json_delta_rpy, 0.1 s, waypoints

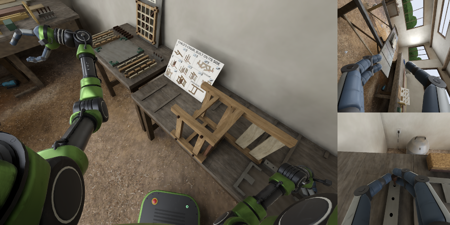R 272 -659 868, -38 -69 -62, -88 48 0, 3, tips 0 -12 145, 12 6 146, -12 10 146. L 565 687 1293, -54 80 -26, 14 39 91, 51, tips 0 35 145, 12 -34 146, -12 -34 147. Base. Head 8 55. Camera 105 10 1630, 56 8 -82, 14 -99 0

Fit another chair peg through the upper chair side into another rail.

{"right": {"position": {"x": -0.8, "y": -0.6, "z": 6.2}, "rotation": {"roll": 0.0, "pitch": 0.1, "yaw": 0.0}, "grip": 0.00, "thumb": {"thumb_x": 0.0, "thumb_y": 5.8, "thumb_z": -2.1}, "index": {"index_x": 0.0, "index_y": -3.2, "index_z": -1.1}, "middle": {"middle_x": 0.0, "middle_y": -6.6, "middle_z": -2.7}}, "left": {"position": {"x": 0.3, "y": -0.1, "z": -0.1}, "rotation": {"roll": 0.0, "pitch": -0.1, "yaw": -0.3}, "grip": 0.40, "thumb": {"thumb_x": 0.0, "thumb_y": -0.1, "thumb_z": 0.0}, "index": {"index_x": 0.0, "index_y": -0.3, "index_z": 0.1}, "middle": {"middle_x": 0.0, "middle_y": -0.2, "middle_z": -0.9}}, "base": {"forward": -0.3, "left": -0.4, "turn_left": 0.0}, "head": {"pan": -0.2, "tilt": 0.0}}
